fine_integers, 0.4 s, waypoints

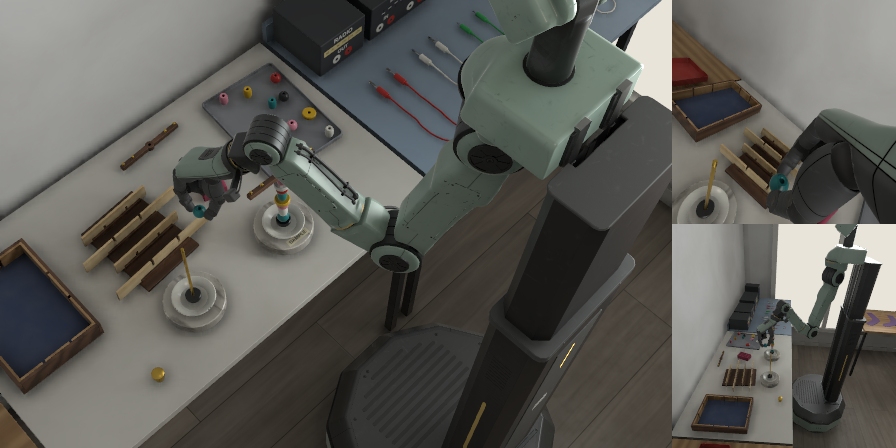R 494 285 242, -5 18 -98, 95 31 0, 10, tips 20 35 148, 21 75 150, 8 54 76, -13 52 67. Base. Camera -325 785 1726, 35 -38 -85, -71 -70 2
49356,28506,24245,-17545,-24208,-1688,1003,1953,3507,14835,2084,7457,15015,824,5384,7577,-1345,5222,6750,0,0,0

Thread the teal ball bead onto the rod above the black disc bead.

45780,35315,26852,-18658,-23365,-1799,0,2028,4474,14598,2239,6542,14695,818,5334,7651,-1343,5146,6776,-1,0,6
